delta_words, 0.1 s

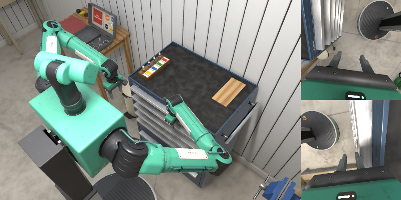R 56 1251 789, 0 100 0, 68 0 74, 26. L -277 1131 941, 0 100 0, -68 -1 -73, 60. Base. Camera 2175, -5 79 61, 100 7 0

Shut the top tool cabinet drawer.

R left 21 up 34 near 23 tipaway 0 open 23 L left 1 near 1 tipaway 0
